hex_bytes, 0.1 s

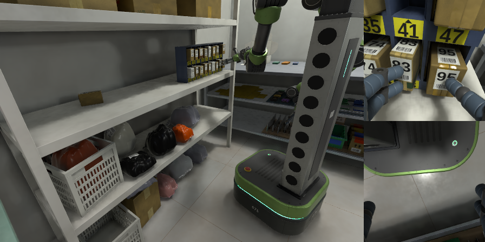R 764 589 1125, 0 100 0, -59 0 81, 126, tips 0 -75 146, 12 74 147, -12 74 147. L 350 210 1616, -79 34 51, 55 0 84, 54, tips 0 36 145, 12 -35 147, -12 -35 147. Base. Camera 1114, -2 41 91, 100 6 0

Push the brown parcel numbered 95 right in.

800800800800800800000800800800800800800800800800800800800800800800920800800800800800800800800800800800800
